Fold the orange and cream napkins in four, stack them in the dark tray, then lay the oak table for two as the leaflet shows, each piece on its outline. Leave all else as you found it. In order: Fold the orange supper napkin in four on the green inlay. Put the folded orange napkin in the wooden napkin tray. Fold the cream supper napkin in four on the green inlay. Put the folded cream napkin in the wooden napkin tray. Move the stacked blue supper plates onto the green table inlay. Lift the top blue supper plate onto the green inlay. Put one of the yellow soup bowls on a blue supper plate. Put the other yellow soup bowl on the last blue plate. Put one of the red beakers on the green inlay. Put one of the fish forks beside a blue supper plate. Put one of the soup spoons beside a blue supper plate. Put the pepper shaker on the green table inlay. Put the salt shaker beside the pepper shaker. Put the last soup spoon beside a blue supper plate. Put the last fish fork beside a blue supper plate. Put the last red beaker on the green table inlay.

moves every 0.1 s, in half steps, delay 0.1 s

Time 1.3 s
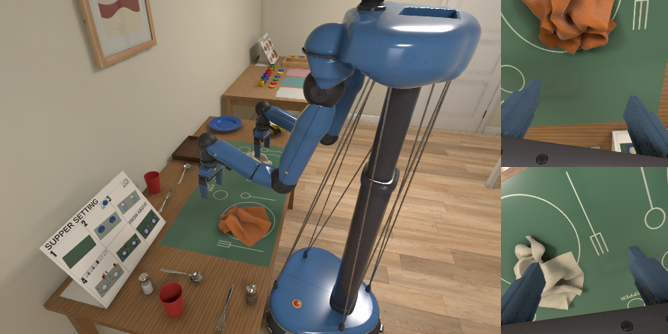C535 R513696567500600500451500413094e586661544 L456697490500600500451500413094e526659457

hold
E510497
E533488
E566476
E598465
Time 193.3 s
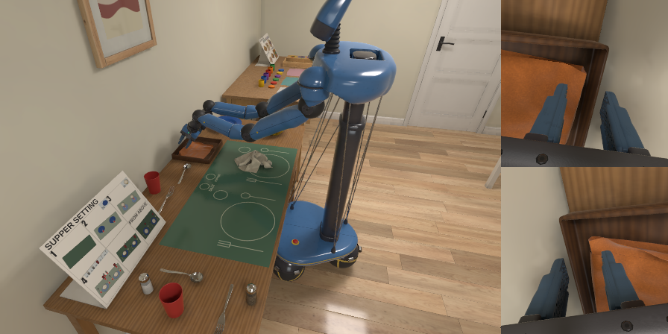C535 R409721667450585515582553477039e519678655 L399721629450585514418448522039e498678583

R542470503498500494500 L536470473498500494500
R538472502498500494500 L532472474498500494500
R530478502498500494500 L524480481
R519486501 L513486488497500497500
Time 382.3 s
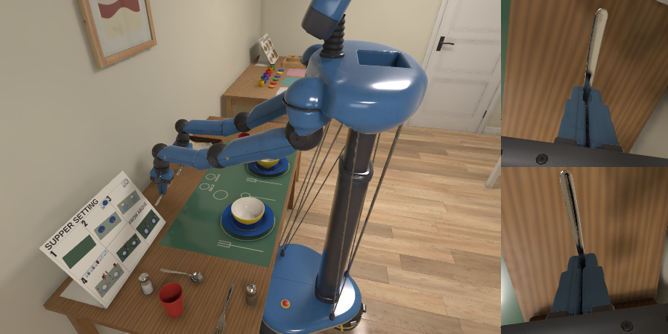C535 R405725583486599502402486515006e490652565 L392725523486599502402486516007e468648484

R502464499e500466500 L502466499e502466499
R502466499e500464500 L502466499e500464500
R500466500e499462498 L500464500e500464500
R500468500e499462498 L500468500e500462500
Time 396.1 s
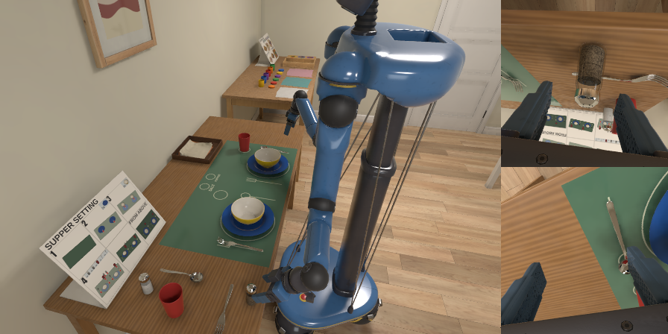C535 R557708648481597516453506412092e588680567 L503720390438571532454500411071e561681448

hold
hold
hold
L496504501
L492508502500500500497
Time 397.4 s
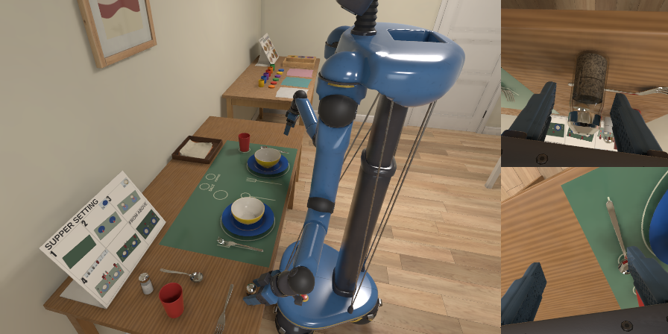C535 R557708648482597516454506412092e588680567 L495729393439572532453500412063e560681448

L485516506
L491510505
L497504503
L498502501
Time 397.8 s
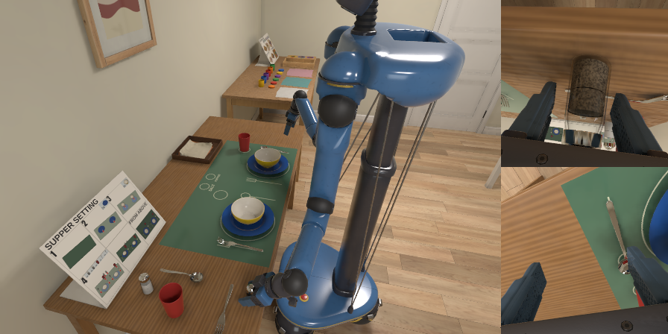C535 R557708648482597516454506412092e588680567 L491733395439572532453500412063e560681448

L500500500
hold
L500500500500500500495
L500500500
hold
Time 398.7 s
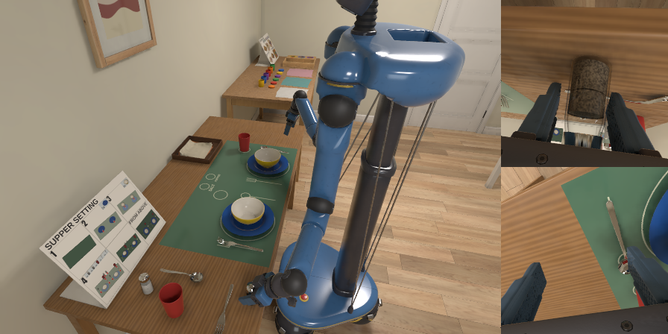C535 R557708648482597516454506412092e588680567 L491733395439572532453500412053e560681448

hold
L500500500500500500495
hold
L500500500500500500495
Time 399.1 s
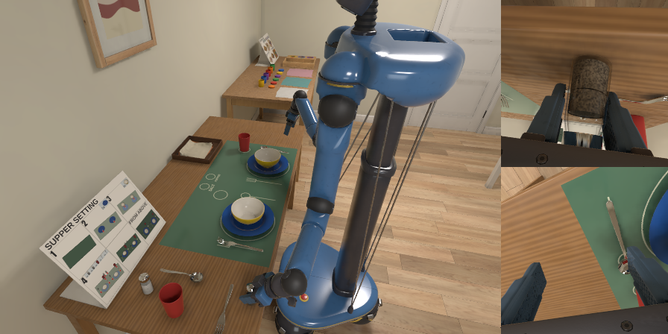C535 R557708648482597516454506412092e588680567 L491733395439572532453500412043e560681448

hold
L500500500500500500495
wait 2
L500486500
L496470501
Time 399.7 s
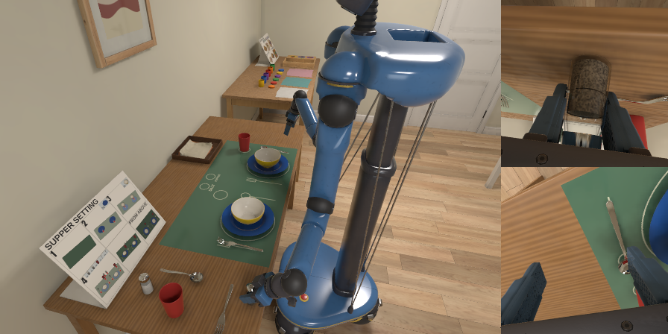C535 R557708648482597516454506412092e588680567 L491733395439572532453500412040e560681448

L488456503501500502500
L481448507
L469458515
L457474524500502500500
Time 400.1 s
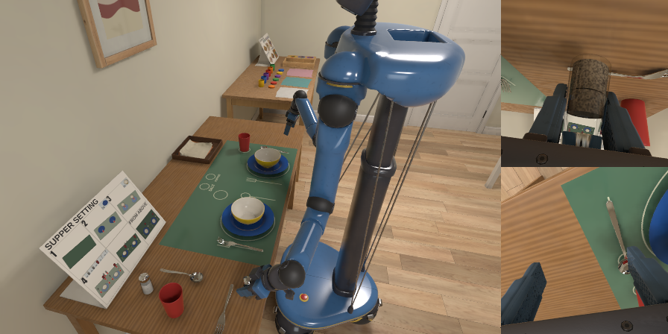C535 R557708648482597516454506412092e588680567 L488723396439572532454500411040e560681448

L445482536
L437484544501502502500
L431486552501502502500
L430486556
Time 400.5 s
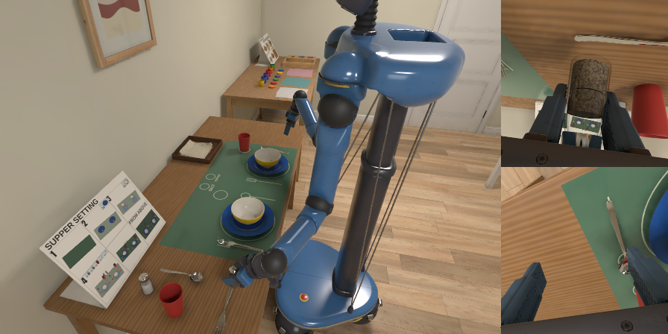C535 R557708648482597516454506412092e588680567 L475720404439572533452500412040e559681448

L431490558501502502500
L435492559
L445494558500502500500
L453494556500502500500
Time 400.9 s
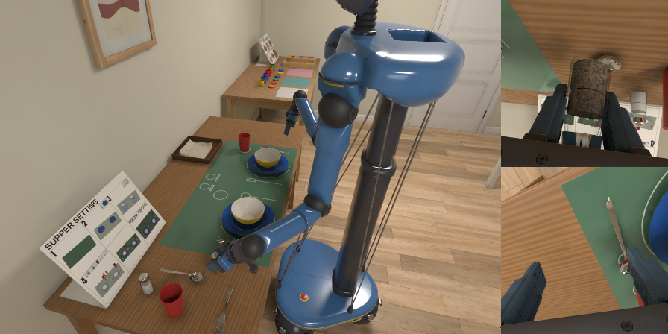C535 R557708648482597516454506412092e588680567 L460718418439572534451500413040e557681448

L460494559501504502500
L465496561501504502500
L468496565500504500500
L471496570500504500500
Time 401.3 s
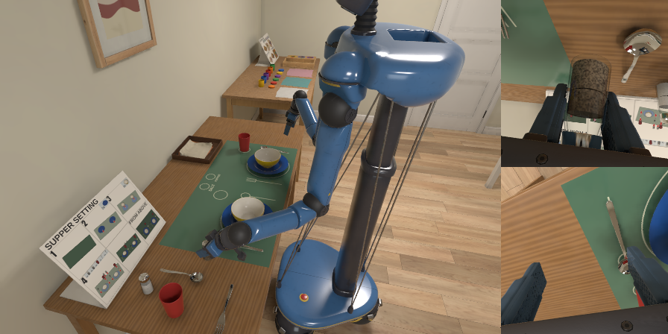C535 R557708648482597516454506412092e588680567 L451717431440572536449500414040e555681449

L472494574
L477496575500504500500
L480496578
L480496580501504502500
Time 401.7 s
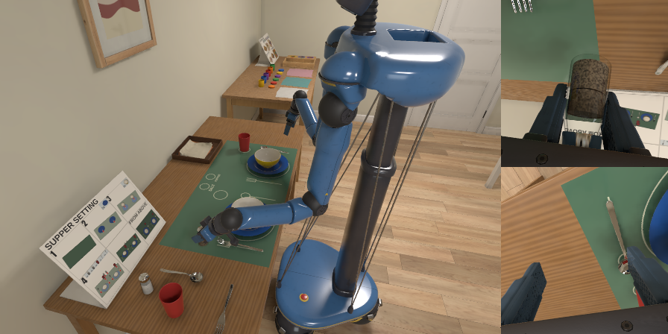C535 R557708648482597516454506412092e588680567 L445716448441572537446500416040e555681451

L483496581501504502500
L485498581502504499500
L487498580502504499500
L489498580500504500500
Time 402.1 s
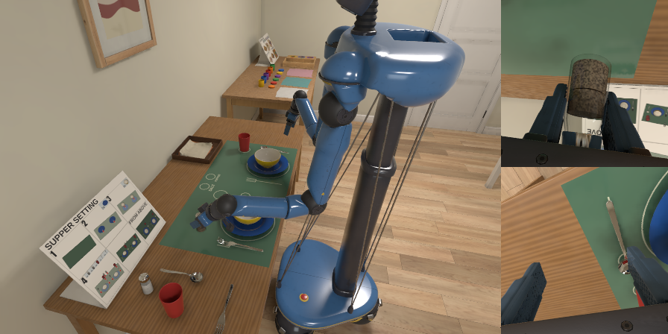C535 R557708648482597516454506412092e588680567 L441716464442572538445500417040e554680452

L491496579500504500500
L490496577500504500500
L492498577500504500500
L496500576500504500500
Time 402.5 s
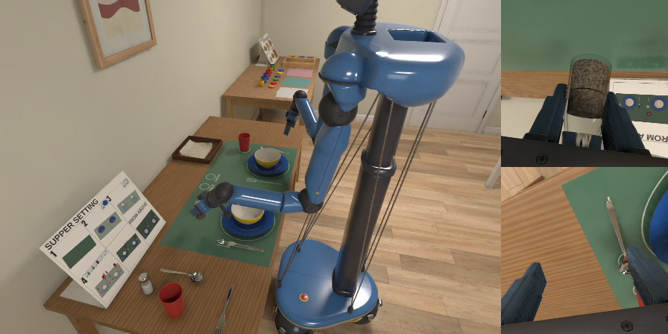C535 R557708648482597516454506412092e588680567 L438716482443572540442500418040e551680454

L498500575500504500500
L498500575502506499500
L498502577
L500502577501504502500
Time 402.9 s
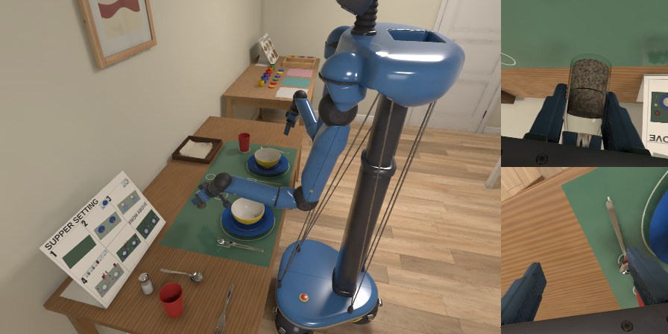C535 R557708648482597516454506412092e588680567 L437716501445572542439500421040e547680456

L503504578501504502500
L503504578500504500500
L503504578500504500500
L503506578500506500500
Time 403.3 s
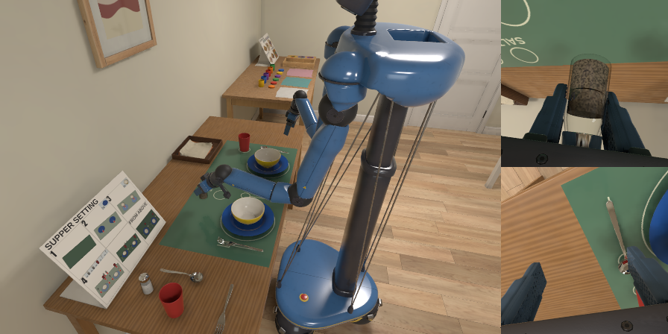C535 R557708648482597516454506412092e588680567 L437717519446572543437499422040e543679461

L503508578
L505506579502504499500
L505506578500504500500
L505508578500504500500
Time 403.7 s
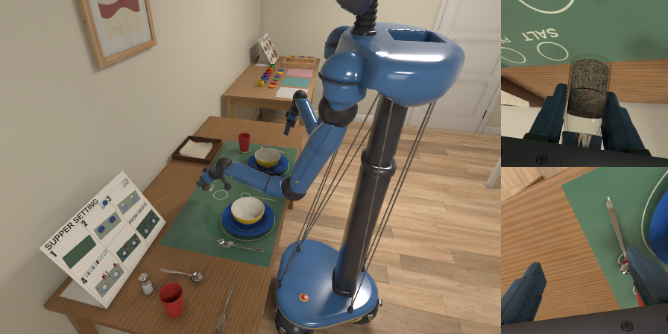C535 R557708648482597516454506412092e588680567 L438720536447572545435500424040e538676467

L505510578500504500500
L502510576500504500500
L502510574500504500500
L502510574500506500500
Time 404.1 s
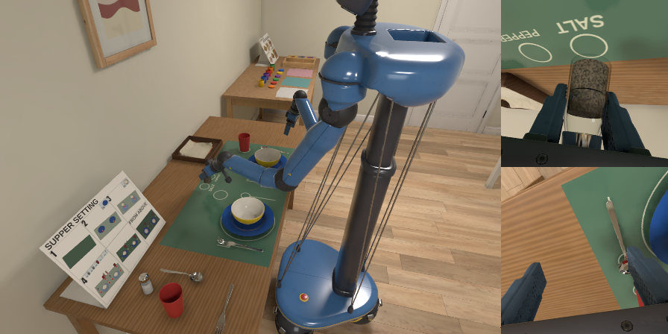C535 R557708648482597516454506412092e588680567 L438722554448572547432499426040e532673476

L502514574
L501518572500504500500
L500524568500504500500
L498526563500504500500
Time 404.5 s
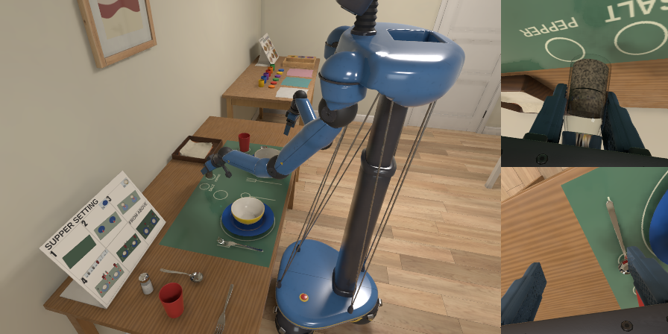C535 R557708648482597516454506412092e588680567 L438725569450572548430499428040e525666487

L500520546
L501512527
L501504512502502499500
hold
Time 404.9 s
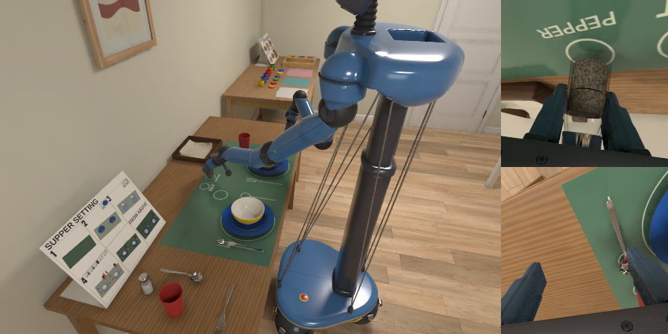C535 R557708648482597516454506412092e588680567 L438730580451572549429499430040e518656498

hold
hold
L500502500
L500504500
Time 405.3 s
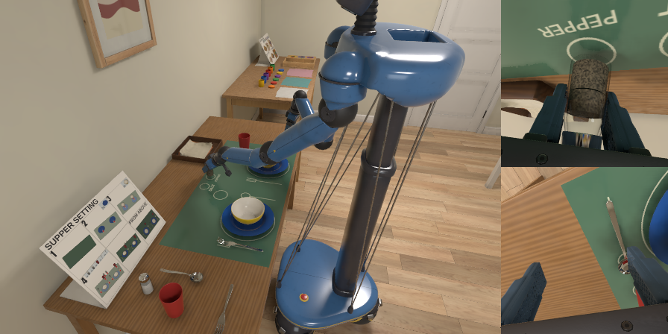C535 R557708648482597516454506412092e588680567 L438730580451571550428500430040e518655498

L502506499
L502506499498500499500
L502506499
L502508499
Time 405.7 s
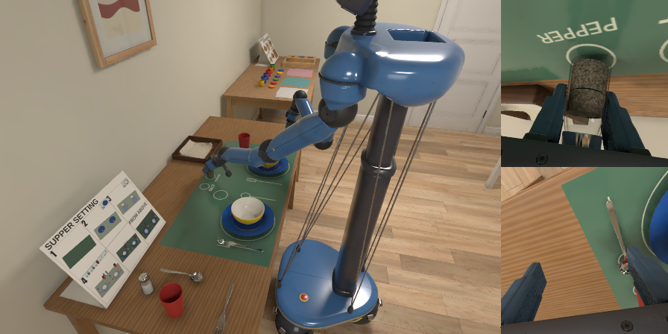C535 R557708648482597516454506412092e588680567 L438732580452572549428500430040e517654499

L501508498
L500502500
L500500500
hold
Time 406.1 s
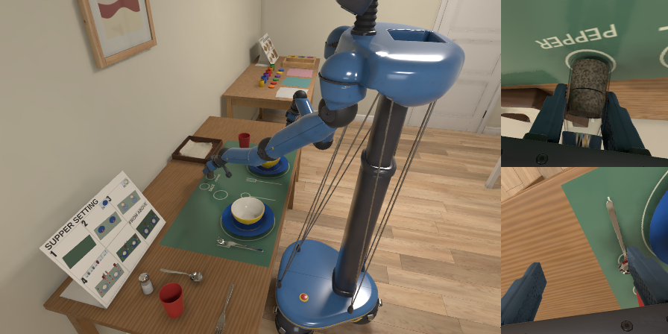C535 R557708648482597516454506412092e588680567 L439733580452572549428500430040e516653500

hold
L500500500500500500510
hold
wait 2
L500500500500500500510
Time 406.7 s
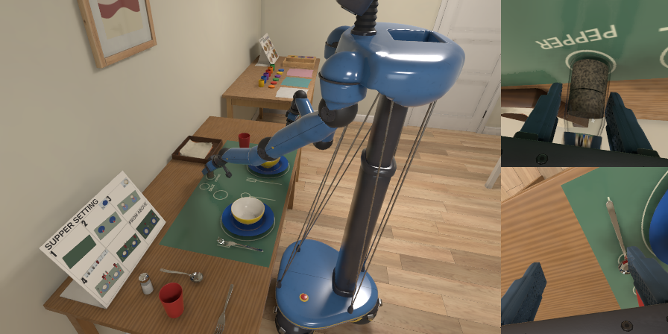C535 R557708648482597516454506412092e588680567 L439733580452572549428500430050e516652501

hold
hold
hold
L499500498500500500504
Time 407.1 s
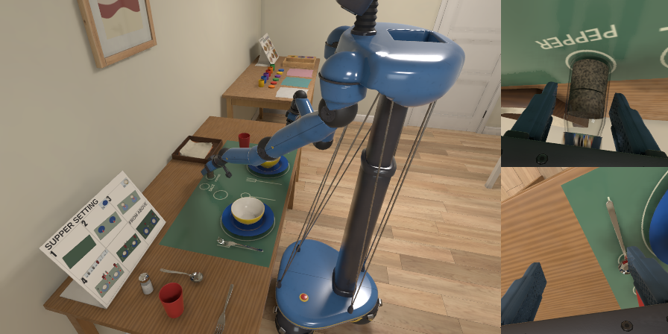C535 R557708648482597516454506412092e588680567 L439733580452572549428500430060e516652501

hold
hold
hold
L509488495
L518474489
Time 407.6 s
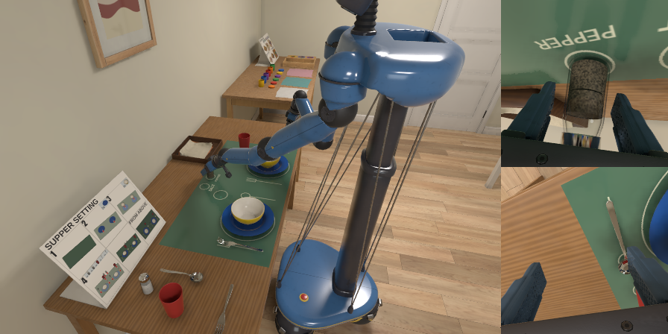C535 R557708648482597516454506412092e588680567 L438734579452572549428500430064e516652501

L528462480
L530452473
L532452466500498500500
L528458459500496500500
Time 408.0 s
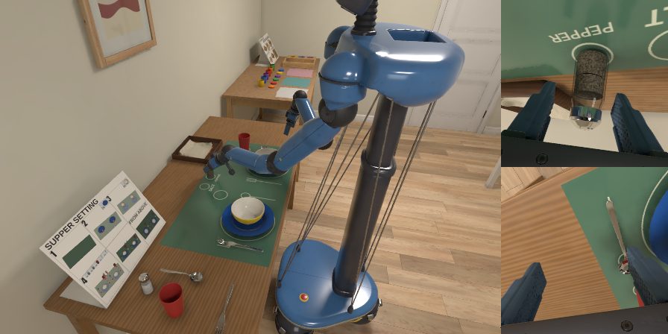C535 R557708648482597516454506412092e588680567 L444726575452572549428500430064e526665491

L519466449500492500500
L510474437500486500500
L503480427500482500500
L498486416500480500500
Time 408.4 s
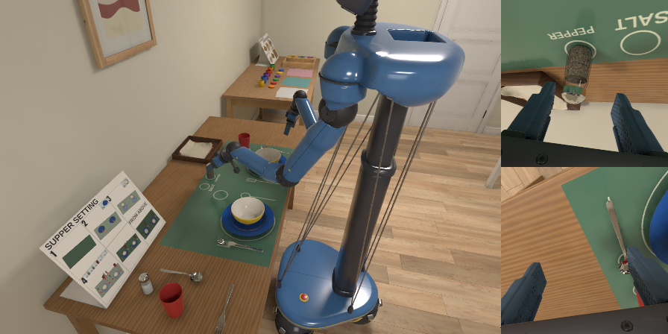C535 R557708648482597516454506412092e588680567 L449717564449572546433500426064e535672480

L493488405500480500500
L489488399501480502500
L486488396501480502500
L483492393500480500500
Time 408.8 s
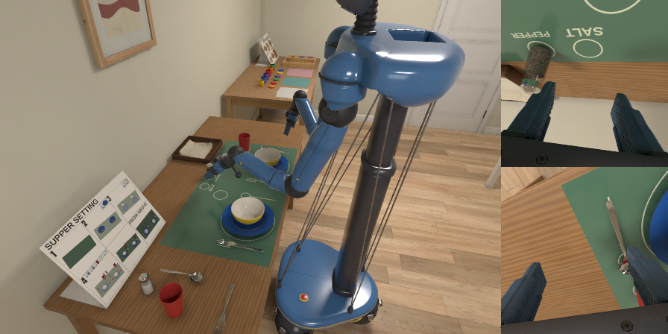C535 R557708648482597516454506412092e588680567 L448714544442572538445500417064e542677470

L479494394500480500500
L480496396500480500500
L478496398500478500500
L478498402500476500500
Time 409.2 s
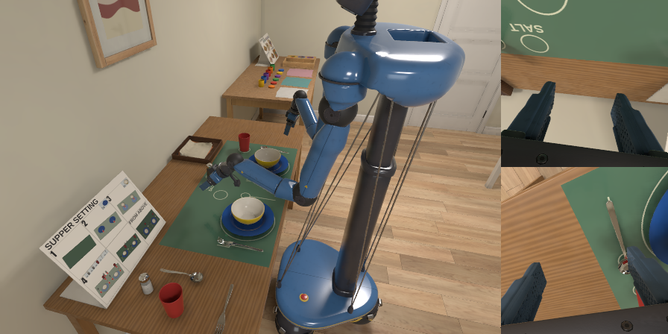C535 R557708648482597516454506412092e588680567 L444713520437572529458500409064e548679461

L478500404500474500500
L478500404500470500500
L480502404498468501500
L479502406498468501500
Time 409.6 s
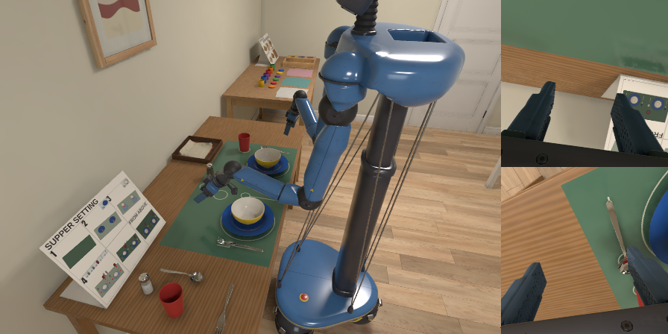C535 R557708648482597516454506412092e588680567 L439712501433572519474501403064e551680458

L478502404500468500500
L478502404500470500500
L478502404498470501500
L478502404498468501500
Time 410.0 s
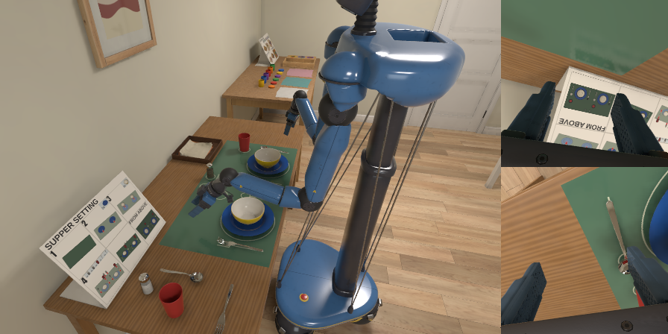C535 R557708648482597516454506412092e588680567 L434713477431572500501501400064e551680456

L479502406500468500500
L479502406500470500500
L479504406498470501500
L477504409498470501500
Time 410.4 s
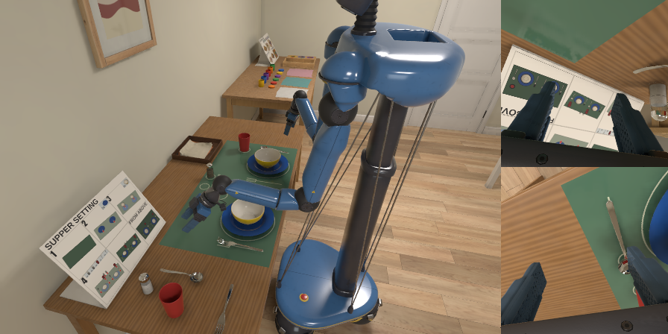C535 R557708648482597516454506412092e588680567 L429714455433572484524501403064e548680455

L475504409500472500500
L471506410500476500500
L466510414500478500500
L463512417500478500500
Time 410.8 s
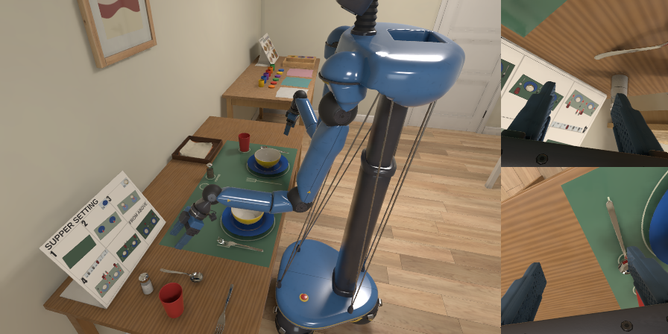C535 R557708648482597516454506412092e588680567 L425715437437572471542501409064e540678453

L459512420498478501503
L458514422498480501500
L461514432500482500500
L472510452500488500500
